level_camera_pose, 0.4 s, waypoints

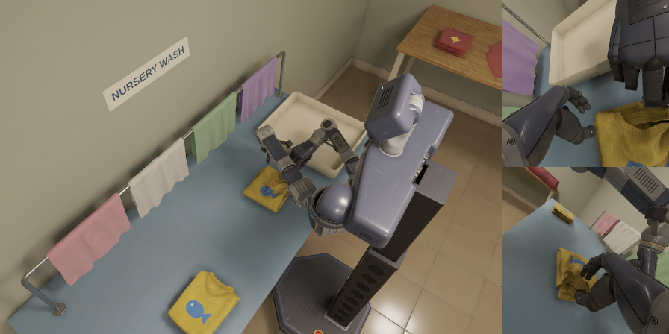R 247 1320 1021, -29 93 -21, -76 -36 -55, 31, tips 15 23 124, 24 70 125, 7 70 125, -10 40 66, -22 39 60. L 121 1313 1073, -6 98 -20, -28 -21 -94, 31, tips 15 -23 124, 23 -69 125, 6 -70 125, -10 -40 66, -22 -39 60. Base. Camera 2218, 2 79 61, 100 -3 0
R562830505471593479424464445031t500500500i500500500m500500500r500500500l500500500 L530828518494598480472479406031t500500500i500500500m500500500r500500500l500500500 B500500500

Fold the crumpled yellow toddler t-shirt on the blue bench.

R560827510474594480424467444032l500501499 L525824505498600494470494405031
